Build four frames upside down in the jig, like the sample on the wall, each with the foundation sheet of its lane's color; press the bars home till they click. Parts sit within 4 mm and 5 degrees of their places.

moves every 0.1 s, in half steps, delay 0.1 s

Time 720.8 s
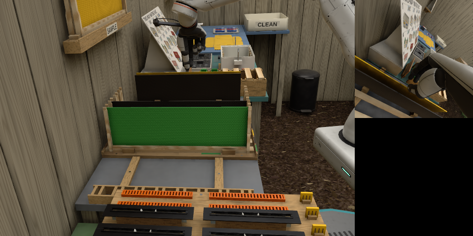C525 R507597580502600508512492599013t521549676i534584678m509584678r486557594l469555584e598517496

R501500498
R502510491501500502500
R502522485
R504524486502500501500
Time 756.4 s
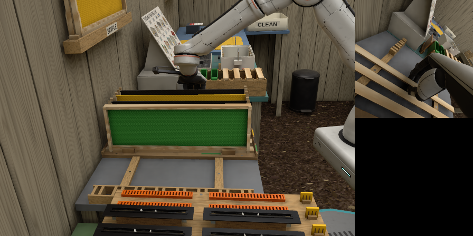C525 R504637553501600500511500599018t521542676i534581678m508581678r486557594l470556585e590521490

Rt501504500i499499500m500499500
Rt501512498i499497499m500498498r500500497l501500497
Rt502519495i498495497m500495496r500500496
Rt502519495i498492497m500492496r500500496l501501496
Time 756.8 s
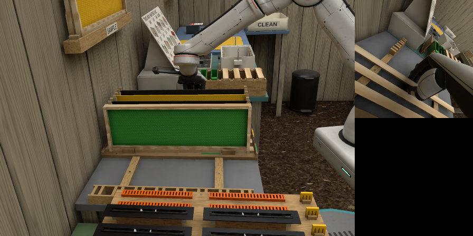C525 R504637552501600500511500599015t521543676i534579678m509580678r486557592l470556583e590521490

R504498499t502519495i498490497m499490496r500500496l501501496
Rt501518495m499490496r500500496
Rr500501496l500501497
Ri498490496r500501496l500501497
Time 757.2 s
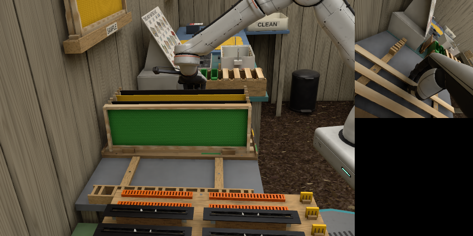C525 R504636552501600500511500599014t521544676i534579678m509579678r486557587l470557578e590520490

hold
R502494499r500501496l500501497
R501472498
R501444496r499501497l500501497
